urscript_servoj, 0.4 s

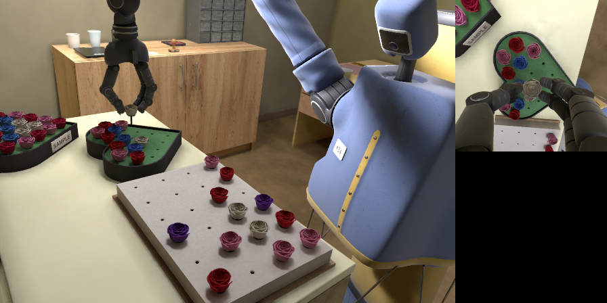R joints 149 28 -135 103 -70 46 -50, 719 -221 919, -1 0 -100, -93 -37 1, 29, tips 0 -26 176, 15 25 178, -15 26 178. Torso joints 305. Base. Camera 751 730 1256, -28 -85 -44, -96 28 8
servoj([2.5926, 0.4935, -2.3537, 1.7936, -1.2213, 0.8038, -0.8668])
rq_move(207)
set_thumb([0.000, -0.026, 0.176])
set_index([0.015, 0.025, 0.178])
set_middle([-0.015, 0.026, 0.178])
set_torso([0.305])
set_base([0.000, 0.000, 0.0000])

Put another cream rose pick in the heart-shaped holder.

servoj([2.5857, 0.4996, -2.3584, 1.7998, -1.2216, 0.7854, -0.8556])
rq_move(231)
set_thumb([0.000, -0.019, 0.174])
set_index([0.015, 0.020, 0.176])
set_middle([-0.015, 0.019, 0.176])
set_base([0.000, 0.000, 0.0001])
